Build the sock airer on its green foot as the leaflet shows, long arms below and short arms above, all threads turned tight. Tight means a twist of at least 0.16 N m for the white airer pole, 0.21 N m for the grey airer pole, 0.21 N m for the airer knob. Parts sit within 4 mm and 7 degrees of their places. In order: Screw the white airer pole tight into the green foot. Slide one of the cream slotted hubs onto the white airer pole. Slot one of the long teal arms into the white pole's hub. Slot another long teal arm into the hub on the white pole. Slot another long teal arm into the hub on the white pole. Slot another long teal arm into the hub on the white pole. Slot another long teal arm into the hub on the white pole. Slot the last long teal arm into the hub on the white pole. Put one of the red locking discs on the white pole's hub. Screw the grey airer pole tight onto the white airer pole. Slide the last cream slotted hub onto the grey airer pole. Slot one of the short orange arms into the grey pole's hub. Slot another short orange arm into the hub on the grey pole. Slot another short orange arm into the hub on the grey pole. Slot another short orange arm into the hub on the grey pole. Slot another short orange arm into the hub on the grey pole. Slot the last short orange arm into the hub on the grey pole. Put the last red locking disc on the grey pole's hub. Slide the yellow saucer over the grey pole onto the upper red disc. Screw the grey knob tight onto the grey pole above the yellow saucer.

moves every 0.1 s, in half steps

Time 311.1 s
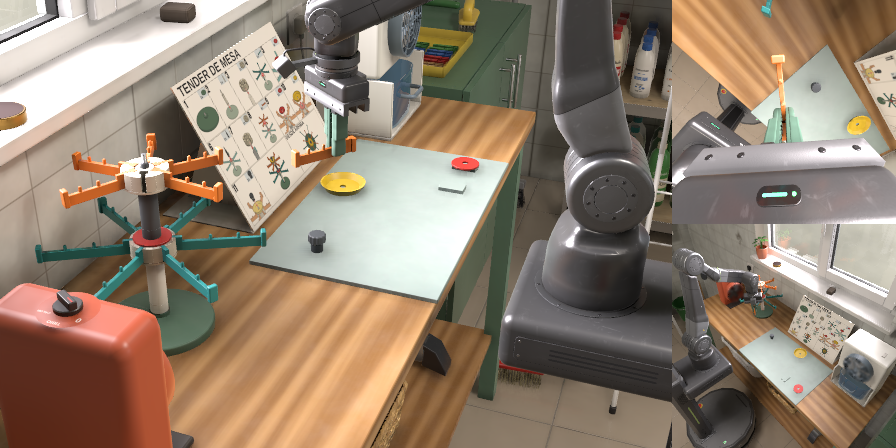C529 R498651581500600500442500581005e571543553

R390414434500444500500
R390430434500446500500
R390456434498448500500
R390480434498450500500
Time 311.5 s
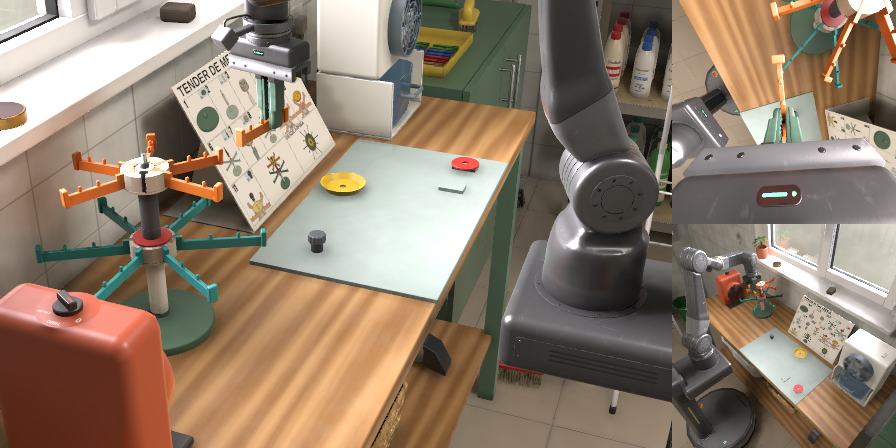C529 R474636567501600500414500551005e560547549

R390496434500452502500
R392502434500452502500
R394506436498454502500
R398510440498456502500
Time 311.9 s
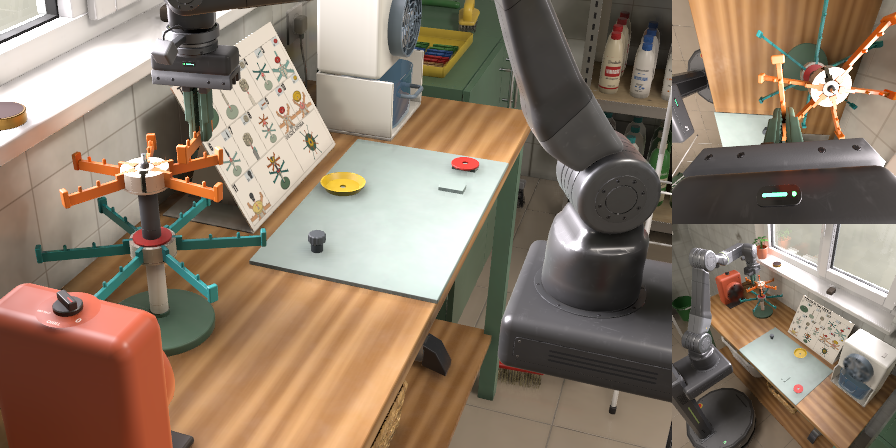C529 R450635552501600500402501517005e540556544

R414510448500464502500
R432510458500472502500
R454514472500480500500
R472522484500488500500
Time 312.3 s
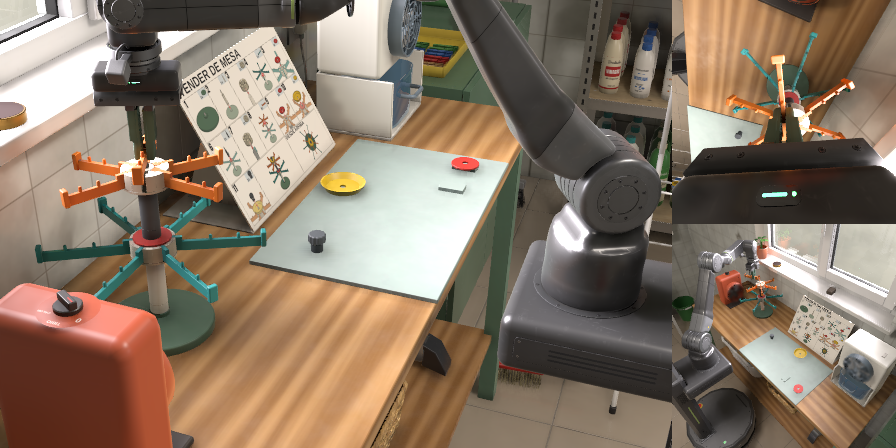C529 R434638543501600501400501495005e526567539

R488524492498494502500
R500520500
R504510502
R502502502
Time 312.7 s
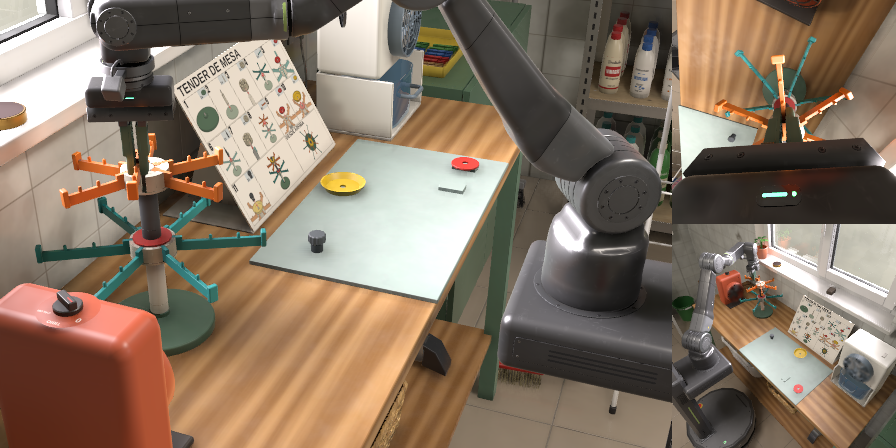C529 R433643542500600500400500492005e524569538

hold
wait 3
R504498502
R506496504
hold
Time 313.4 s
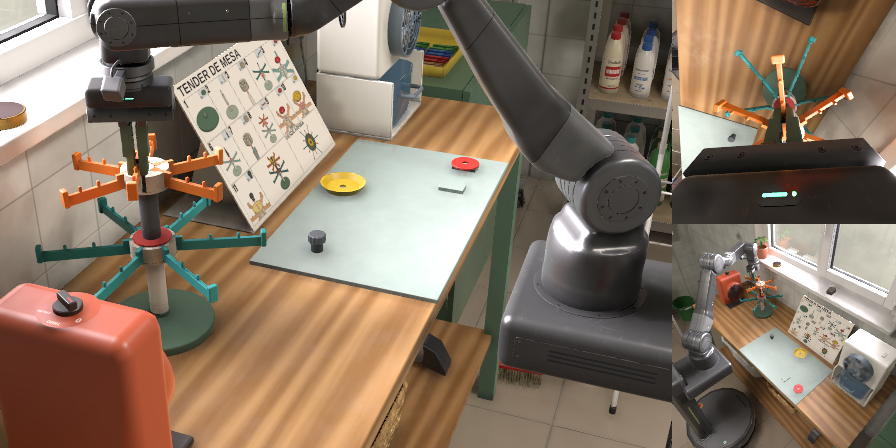C529 R433643542500600500400500492005e524569539

R504498502
hold
hold
R504500500
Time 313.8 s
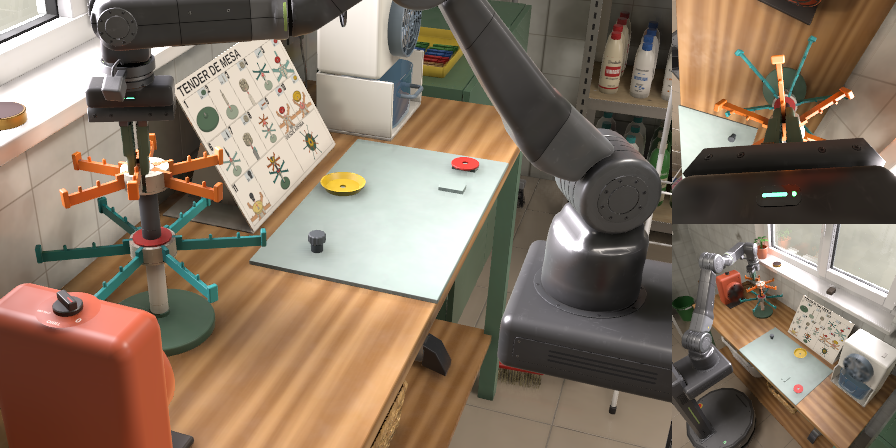C529 R433643542500600500400500492005e525569539

R504504502500498500500
R504508502
R504508502
R504508502
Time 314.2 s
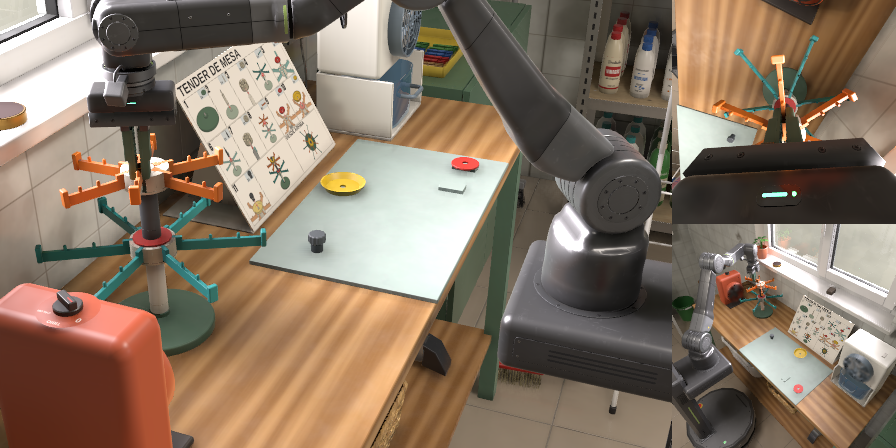C529 R433645542500600500400500491005e524569539

R504508502
R504510502
R502508500
R502508500
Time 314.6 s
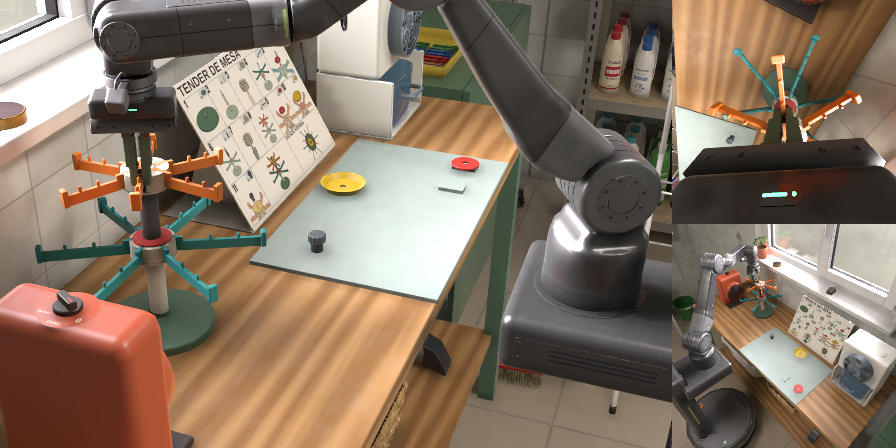C529 R433647542500600500400500491005e524569539

R504508502
R504508502
R502508502
R502510500
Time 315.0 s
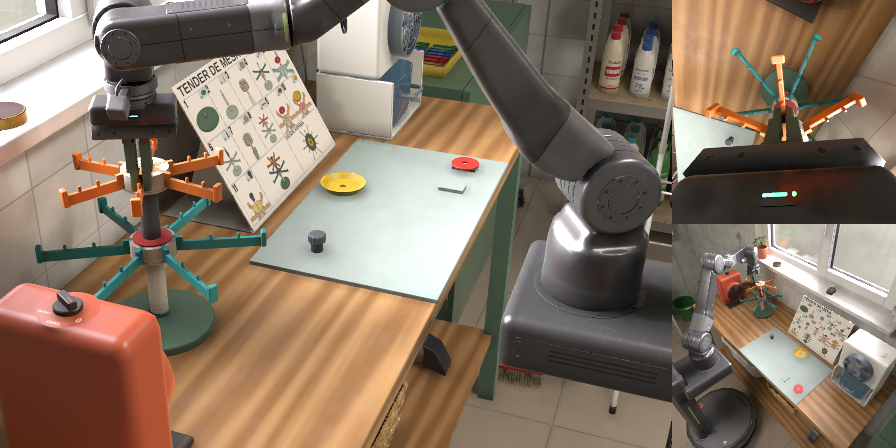C529 R433649542500600500400500491005e524570539

R504508500
R504508502
R504508502
R502506502
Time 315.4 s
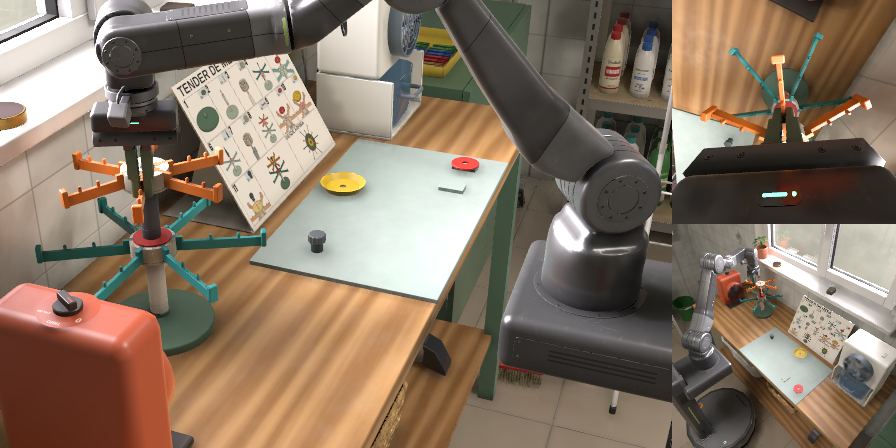C529 R433651542500600500400500491005e523570538

hold
hold
hold
R504502500500494500500
R508502502500488500500
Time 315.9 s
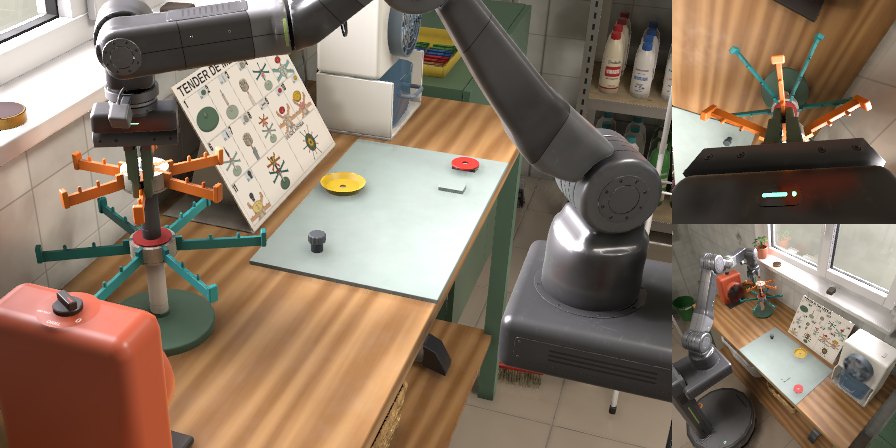C529 R433651542500600501401500488005e523570538

R508500502500486500500
R508500502498488500500
R506500502498492500500
hold
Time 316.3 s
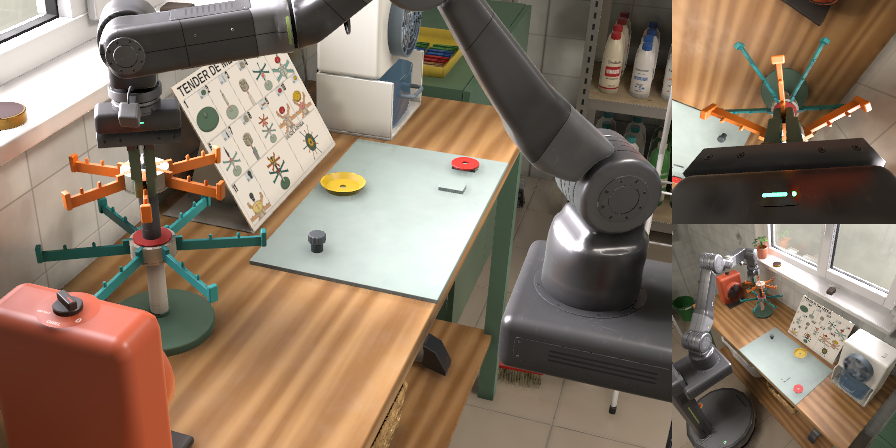C529 R434651542500600500402500481005e524569539

hold
R504502502500500500513
hold
hold
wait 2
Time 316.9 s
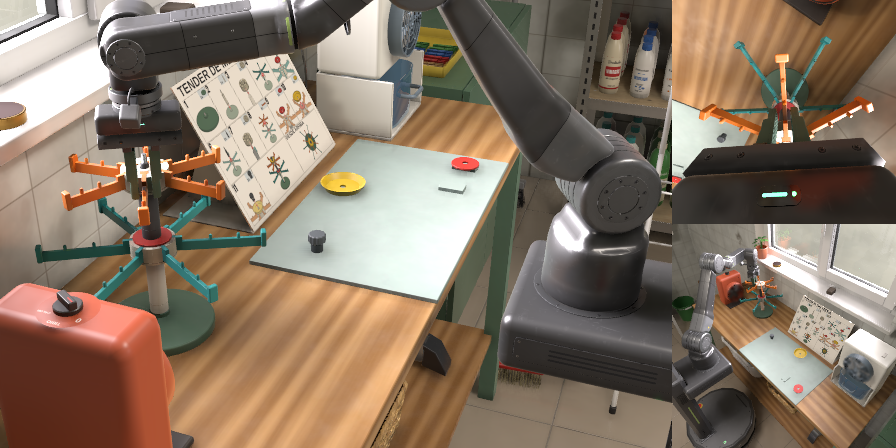C529 R434652543500600500402500481018e524569539

hold
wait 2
R502484500
R502468500
R504448502
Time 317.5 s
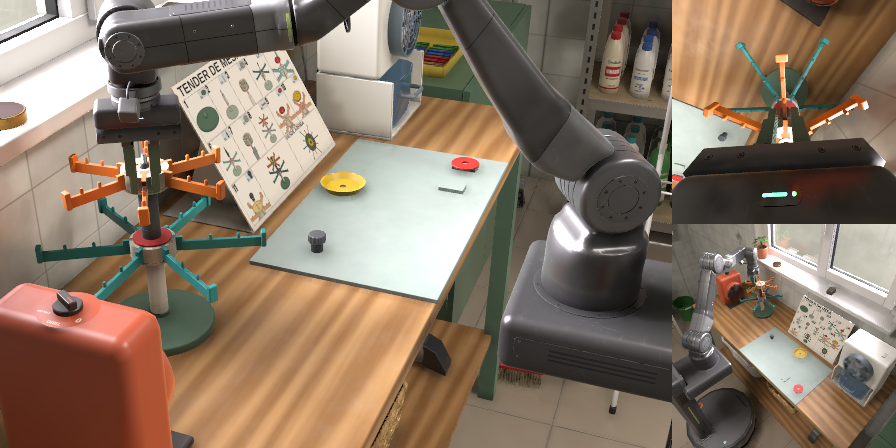C529 R434649542500600500402500481018e525569539

R508436506500502500500
R518440518500504500500
R530454532500508500500
R546472550500514500500
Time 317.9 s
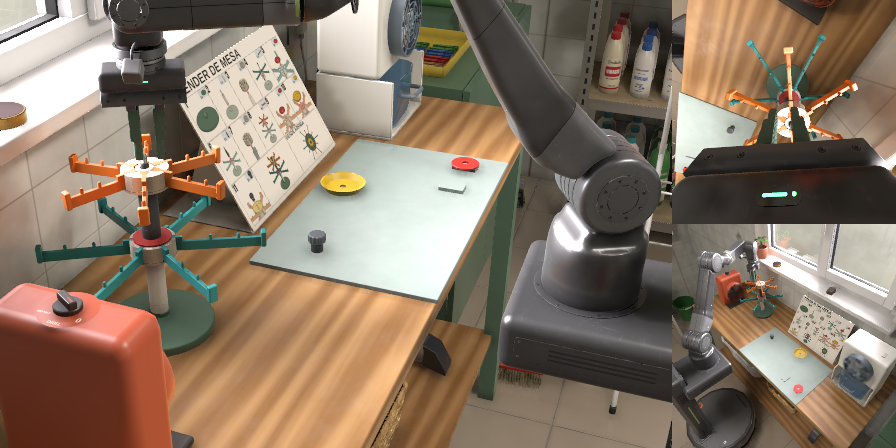C529 R438637546500600500401500484018e529564541

R560486566500520500540
R574496580500524500540
R582502588500528500540
R586508592500530500540
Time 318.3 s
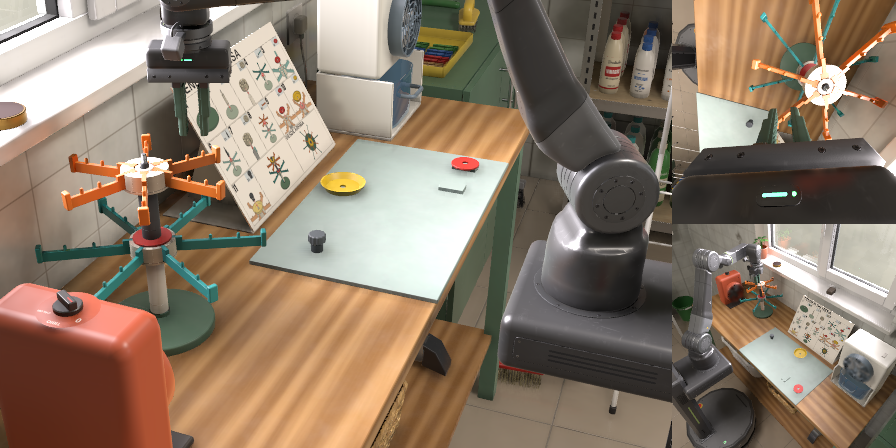C529 R452636562500600500400500502018e542556548

R586510592500530500540
R584512592500532500538
R584516592502534498500
R584524592502534498500
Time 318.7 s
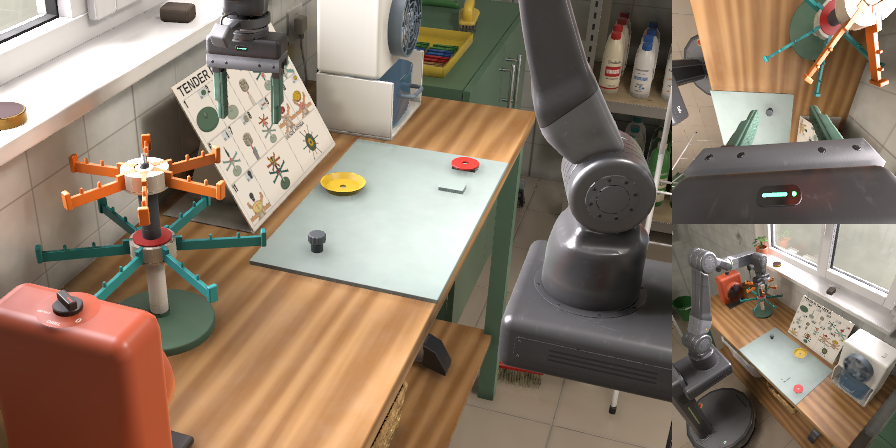C529 R470639583500600500404500526073e553550555

R586530592500534500500
R586538592500536500500
R586546592502538500500
R584550592502540500500
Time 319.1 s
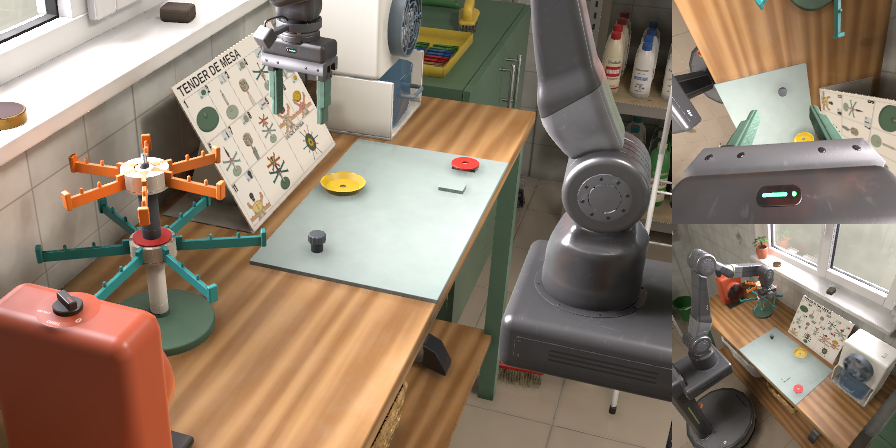C529 R489648603500600500414500552073e560547561

R584550592502540498500
R584552592500540498500
R584552590500542500500
R584552590502542500500
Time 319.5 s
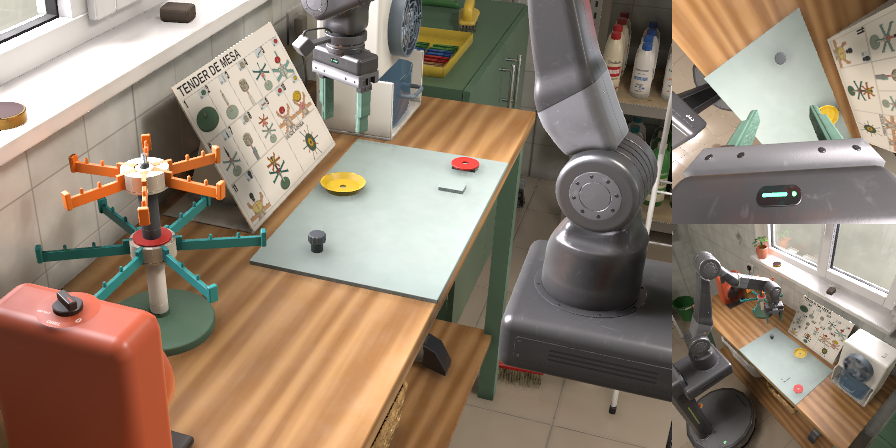C529 R507659623500600499435501576073e562548570

R584550592502542500500
R584550592502542498500
R582550592502542498500
R582552592502540500500
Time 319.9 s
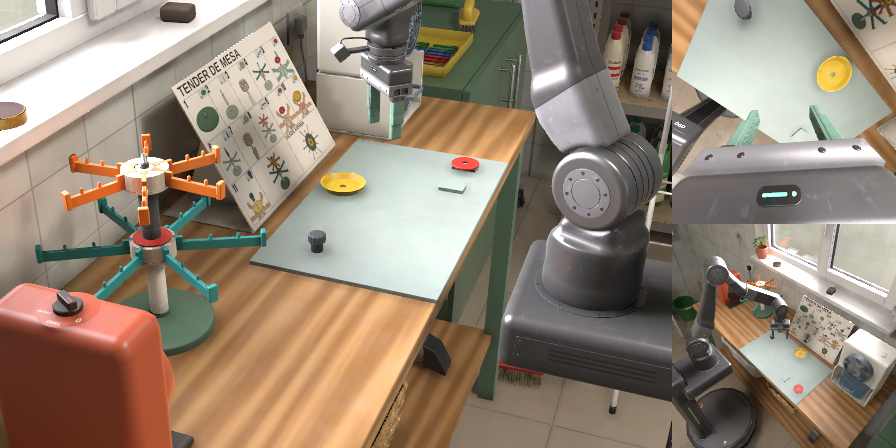C529 R525671643500600500462500592073e562552583

R584552592502540500500
R584550592502540500500
R582550592502540500500
R582552592500540498500
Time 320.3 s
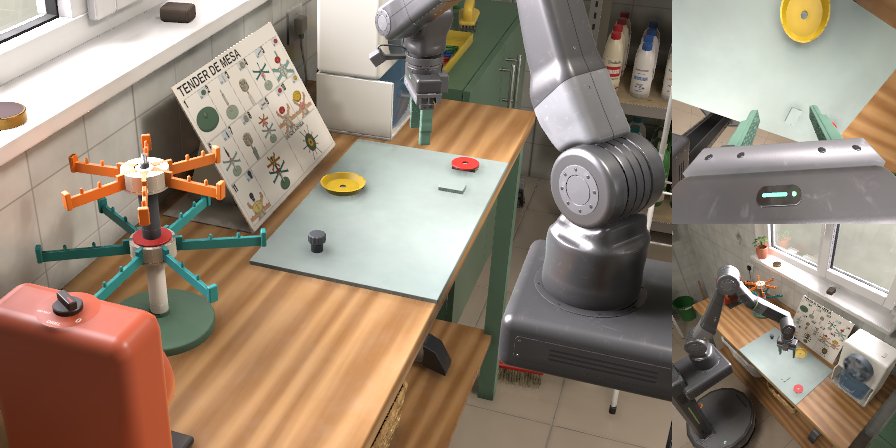C529 R543682664499600500491500600073e564559600

R582552592500538498500
R580552588502536500500
R576550584502532500500
R566548572502526498500
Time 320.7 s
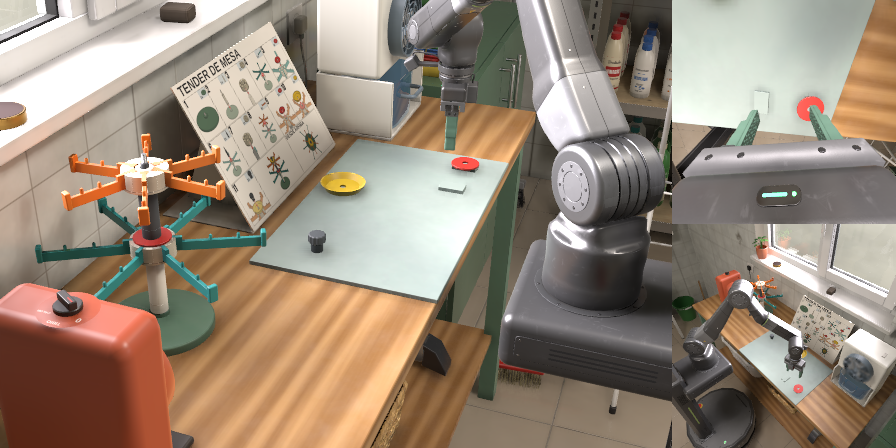C529 R561694683500600499519501598073e569570618

R552544558502522498500
R534532538502514500500
R520520522502508500500
R508508508
